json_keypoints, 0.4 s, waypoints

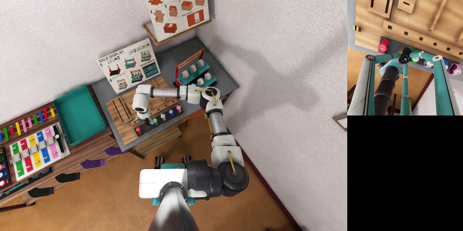R 404 174 119, 4 3 -100, 31 -95 -2, 30, tips 0 -20 199, 18 11 199, -18 11 199. Base. Camera 36 -2 1154, 36 -1 -93, -2 -100 0
{"arm": {"points": [400.1, 170.4, 238.5, 396.7, 197.8, 119.1, 412.1, 150.7, 118.2], "thumb": [0.0, -20.5, 198.6], "index": [18.3, 11.2, 198.9], "middle": [-18.3, 11.4, 198.7]}, "base": [0.0, 0.0, 0.000]}

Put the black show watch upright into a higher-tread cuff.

{"arm": {"points": [444.8, 97.3, 296.0, 467.3, 129.8, 181.3, 457.5, 96.7, 175.4], "thumb": [0.0, -10.5, 196.6], "index": [7.3, 2.2, 194.9], "middle": [-7.3, 2.4, 194.6]}, "base": [-0.1, -0.3, 0.000]}
